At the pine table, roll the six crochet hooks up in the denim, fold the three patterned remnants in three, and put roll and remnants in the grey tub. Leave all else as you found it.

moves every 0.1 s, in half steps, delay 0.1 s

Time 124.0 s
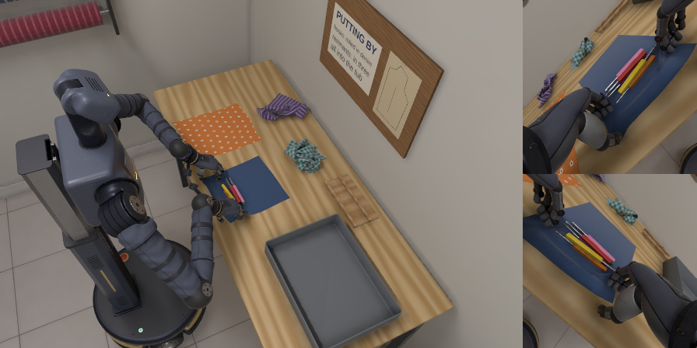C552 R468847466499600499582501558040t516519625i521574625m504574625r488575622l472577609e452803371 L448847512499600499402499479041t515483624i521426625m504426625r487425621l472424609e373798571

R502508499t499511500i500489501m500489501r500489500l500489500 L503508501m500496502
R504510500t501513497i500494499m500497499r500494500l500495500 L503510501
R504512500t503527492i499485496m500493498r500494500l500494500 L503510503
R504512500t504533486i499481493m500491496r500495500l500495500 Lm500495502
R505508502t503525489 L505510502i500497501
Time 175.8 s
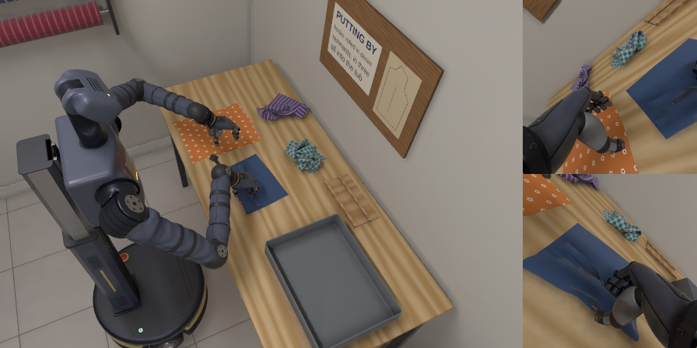C552 R484846497500600500586500551041t516506624i521563626m504561626r487559622l472556609e462804403 L464826547500600500410500456070t515496625i521411625m504411625r488411622l472408608e373785580

hold
hold
hold
hold
hold
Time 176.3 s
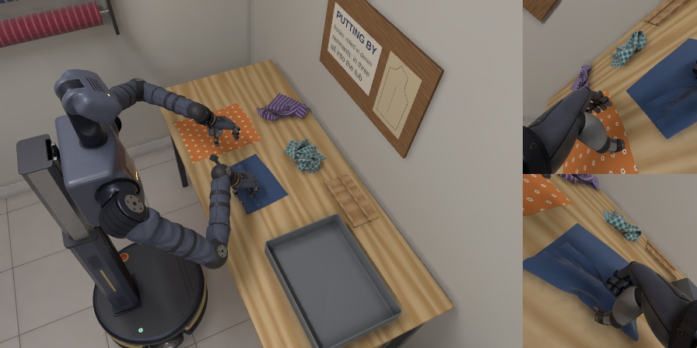C552 R484846497500600500586500551041t516506624i521564626m504561626r487558622l472556609e462804403 L464826547500600500410500456070t515496625i521411625m504411625r488411622l472408608e373785580

hold
hold
hold
hold
hold
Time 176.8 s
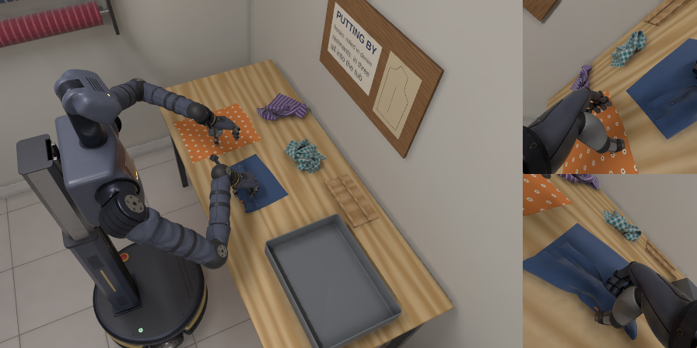C552 R484846497500600500586500551041t516506624i521564626m504561626r487558622l472556609e462804403 L464826547500600500410500456070t515496625i521411625m504411625r488411622l472408608e373785580

hold
hold
hold
hold
hold
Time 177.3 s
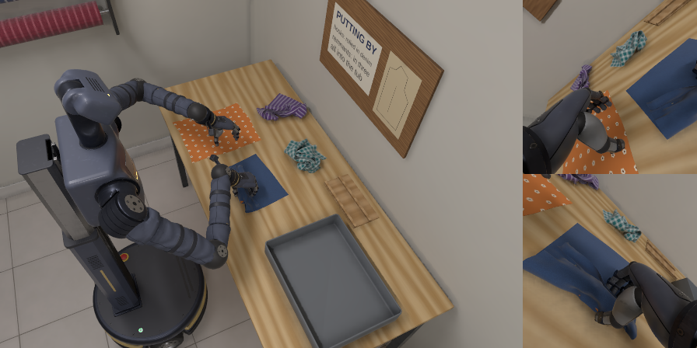C552 R484846497500600500586500551041t516506624i521564626m504561626r487558622l472556609e462804403 L464826547500600500410500456070t515496625i521411625m504411625r488411622l472408608e373785580

hold
hold
hold
hold
hold
hold
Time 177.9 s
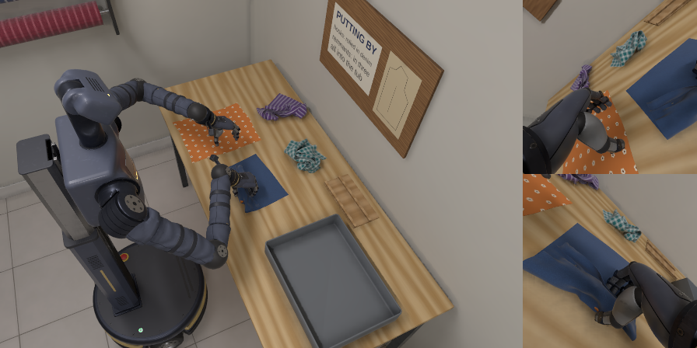C552 R484846497500600500586500551041t516506624i521563626m504561626r487558622l472556609e462804403 L464826547500600500410500456070t515496625i521411625m504411625r488411622l472408608e373785580

hold
hold
hold
hold
hold
hold
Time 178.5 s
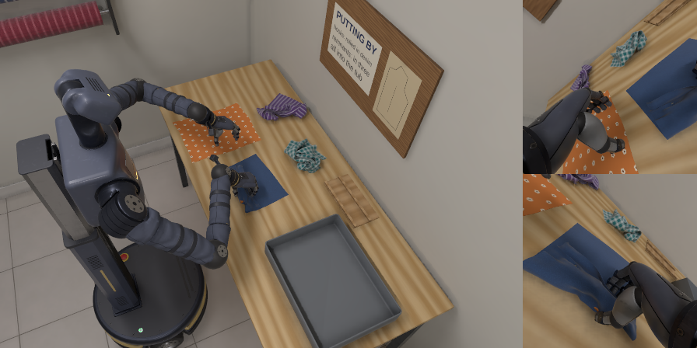C552 R484846497500600500586500551041t516506624i521563626m504561626r487558622l472556609e462804403 L464826547500600500410500456070t515496625i521411625m504411625r488411622l472408608e373785580

hold
hold
hold
hold
hold
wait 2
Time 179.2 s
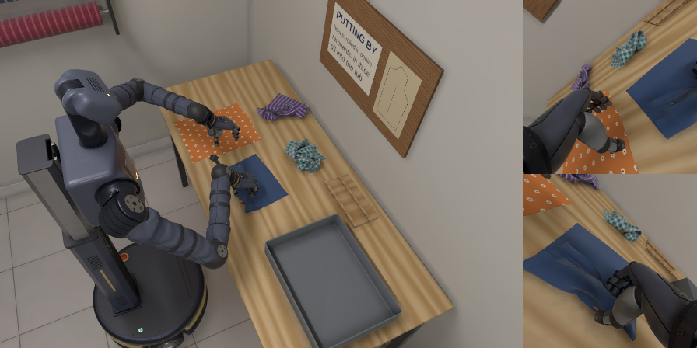C552 R484846497500600500586500551041t516506624i521563626m504561626r487558622l472556609e462804403 L464826547500600500410500456070t515496625i521411625m504411625r488411622l472408608e373785580

hold
hold
hold
hold
hold
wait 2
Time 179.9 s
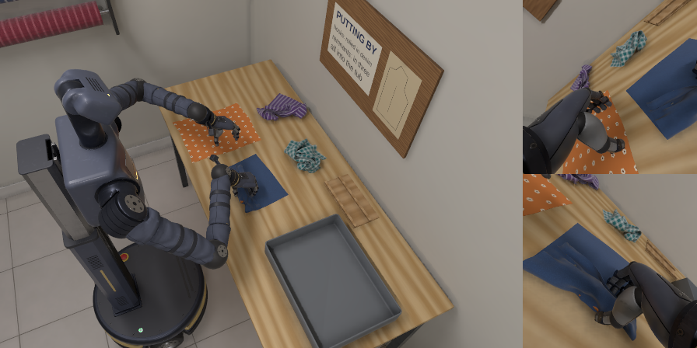C552 R484846497500600500586500551041t517506624i521563626m504561626r487558622l472556609e462804403 L464826547500600500410500456070t515496625i521411625m504411625r488411622l472408608e373785580

hold
hold
hold
hold
hold
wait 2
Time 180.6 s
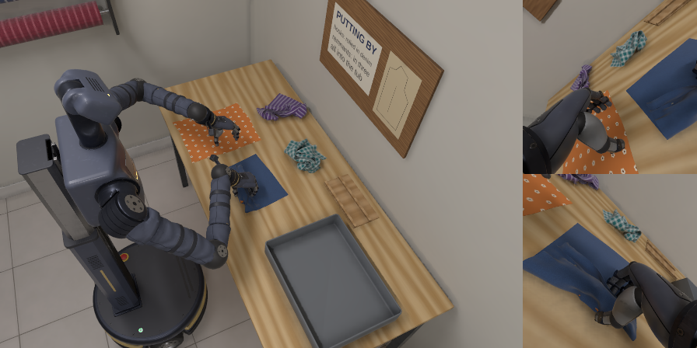C552 R484846497500600500586500551041t517506624i521563626m504561626r487558622l472556609e462804403 L464826547500600500410500456070t515496625i521411625m504411625r488411622l472408608e373785580

hold
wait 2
Rt499519499i500491498
Rt499517499m500494498
Rt499516499i500492498
Rt499516499
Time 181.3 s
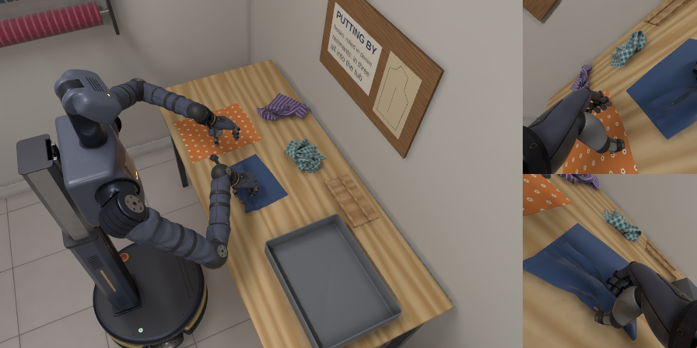C552 R484846497500600500586500551041t516506624i522563626m504561626r487558622l472556609e462804403 L464826547500600500410500456070t515496625i521411625m504411625r488411622l472408608e373785580

Rt499515499
hold
Rt499515500
Rm501495499
Rt499515500
Ri499494499
hold
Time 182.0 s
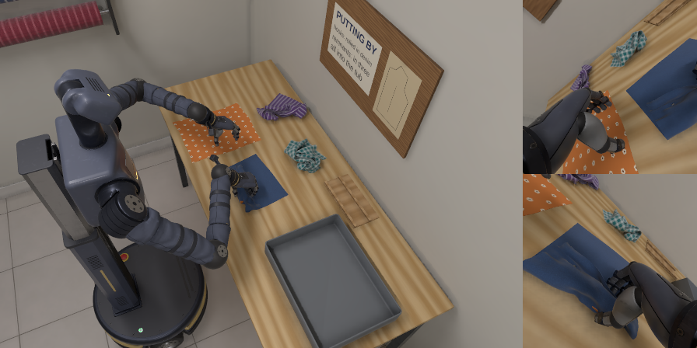C552 R484846497500600500586500551042t516505624i522563626m504560626r487558622l472556609e462804403 L464826547500600500410500456070t515496625i521411625m504411625r488411622l472408608e373785580

hold
hold
hold
hold
hold
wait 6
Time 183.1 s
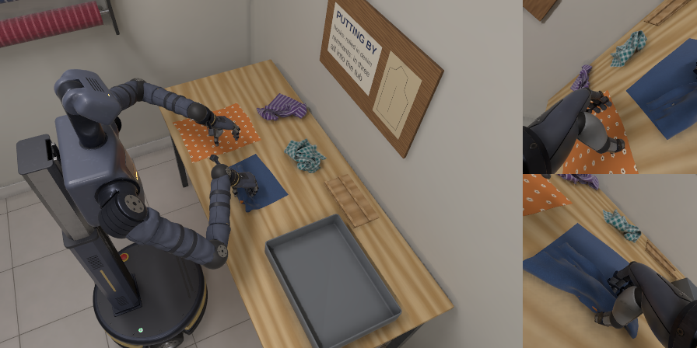C552 R484846497500600500586500551042t516505624i521563626m504560627r487558622l472556609e462804403 L464826547500600500410500456070t515496625i521411625m504411625r488411622l472408608e373785580

hold
hold
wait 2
Rt499515500l500499500
Rr500499500
hold
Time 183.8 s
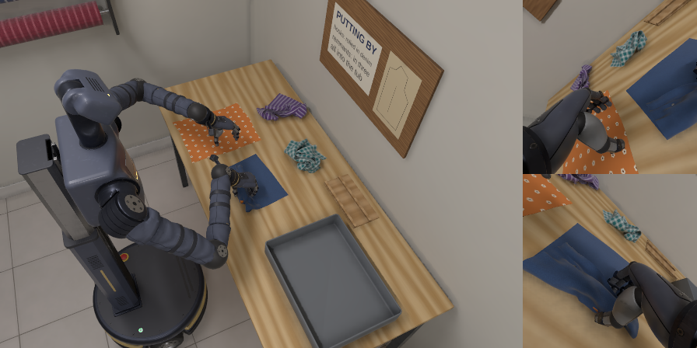C552 R484846497500600500586500551042t516505624i521563626m504560627r487558622l472555609e462804403 L464826547500600500410500456070t515496625i521411625m504411625r488411622l472408608e373785580

hold
hold
hold
hold
hold
